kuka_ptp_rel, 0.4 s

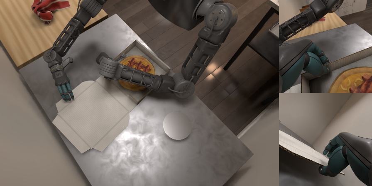R joints 44 22 -45 52 -45 55 77, 655 -54 866, 26 71 -66, 14 65 75, 35, tips 15 24 123, 21 73 125, 4 74 125, -12 74 122. L joints 33 12 -44 99 69 -89 -22, 385 -62 882, -35 -4 -94, -7 100 -1, 0, tips 15 -40 125, 22 -52 125, 5 -53 126, -12 -53 122. Torso joints 333. Base. Camera 649 450 1782, -26 -29 -92, -74 67 0

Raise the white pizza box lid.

R: PTP_REL {A1 -5.69, A2 1.43, A3 6.89, A4 7.62, A5 4.29, A6 3.16, A7 -12.96}
R: GRIP(10.2)
R: SET_thumb({thumb_x 1.8, thumb_y 21.2, thumb_z -6.2})
R: SET_index({index_x 0.0, index_y -10.3, index_z -2.7})
R: SET_middle({middle_x 0.0, middle_y -3.3, middle_z -2.3})
R: SET_ring({ring_x 0.0, ring_y -1.6, ring_z 0.0})
L: PTP_REL {A1 -0.65, A2 0.10, A3 -0.42, A4 -0.99, A5 -0.43, A6 1.01, A7 -1.24}
L: SET_thumb({thumb_x 1.3, thumb_y 0.3, thumb_z -0.3})
L: SET_ring({ring_x 0.2, ring_y -1.5, ring_z 0.5})
